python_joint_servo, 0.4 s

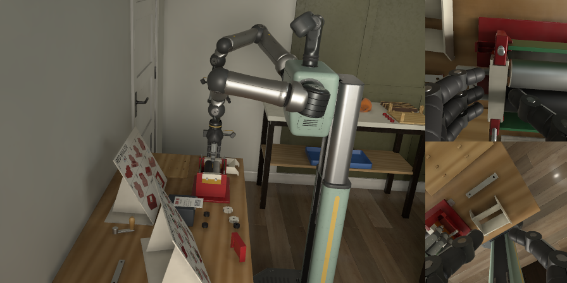R joints 137 55 -128 123 -78 23 -88, 437 -302 308, 0 1 -100, -50 -87 0, 28, tips 0 -24 145, 23 102 129, 0 22 146, -23 103 129. L joints 99 -3 -113 97 -64 6 99, 429 -83 126, 1 -3 -100, 1 100 -3, 27, tips 0 23 144, 23 -22 146, 0 -22 147, -23 -21 147. Torso joints 811. Base. Camera 406 1798 909, 1 -94 -35, -100 -4 6
right.servo_j([2.398, 0.958, -2.237, 2.153, -1.363, 0.396, -1.541])
right.gripper.move(0.028)
right.move_thumb(0.000, -0.024, 0.145)
right.move_index(0.023, 0.102, 0.129)
right.move_middle(0.000, 0.022, 0.146)
right.move_ring(-0.023, 0.103, 0.129)
left.servo_j([1.734, -0.053, -1.974, 1.691, -1.116, 0.098, 1.729])
left.gripper.move(0.027)
left.move_thumb(0.000, 0.023, 0.144)
left.move_index(0.023, -0.022, 0.146)
left.move_middle(0.000, -0.022, 0.147)
left.move_ring(-0.023, -0.021, 0.147)
torso.move(0.811)
base.move(0.000, 0.000, 0.000)

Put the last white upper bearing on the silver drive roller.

right.servo_j([2.399, 0.960, -2.237, 2.155, -1.363, 0.396, -1.540])
right.move_middle(0.000, 0.022, 0.147)
left.servo_j([1.769, -0.039, -1.939, 1.715, -1.144, 0.126, 1.740])
left.gripper.move(0.029)
left.move_thumb(0.000, 0.024, 0.145)
left.move_middle(0.000, -0.022, 0.146)
left.move_ring(-0.023, -0.022, 0.147)
